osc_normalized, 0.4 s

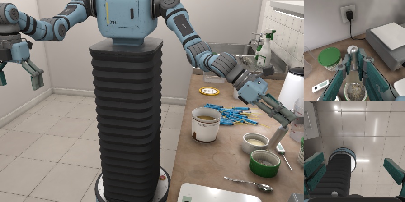R 552 -212 242, 0 0 -100, 0 -100 0, 120. L 526 625 209, 29 80 -52, 92 -38 -6, 14. Camera 1223 373 536, -89 -18 -41, -20 98 0

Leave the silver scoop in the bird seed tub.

[0.000, 0.000, 0.000, 0.000, 0.000, 0.000, -1.00, -0.051, -0.088, 0.042, -0.134, 0.094, -0.143, 0.99]
